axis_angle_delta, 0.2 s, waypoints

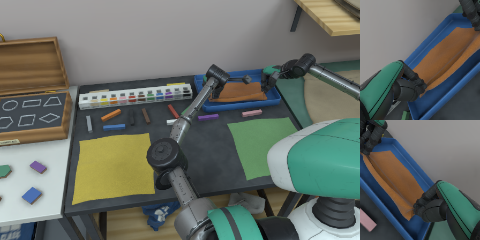R 744 -167 851, 8 2 -100, 95 29 8, 0, tips 15 39 125, 21 50 126, 5 46 125, -12 47 122, -28 49 110. L 748 39 843, 7 -2 -100, -96 26 -7, 0, tips 15 -46 123, 22 -49 125, 6 -47 125, -13 -47 122, -28 -49 110. Base. Camera -73 355 1593, 68 -14 -72, -20 -98 1

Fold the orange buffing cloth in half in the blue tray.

right position: 0.1 0.0 0.2; thumb: 0.4 3.9 -2.1; index: -0.3 -2.3 -1.1; middle: -0.1 -0.9 -0.5; ring: 0.0 0.0 0.0; little: 0.0 0.0 0.0
left position: 0.1 0.1 0.2; rotation: 0.65 -0.72 0.26 0.1; thumb: 0.5 -3.2 -1.9; index: -0.4 2.2 -1.1; middle: -0.1 1.0 -0.6; ring: 0.0 0.0 0.0; little: 0.0 -0.1 0.0
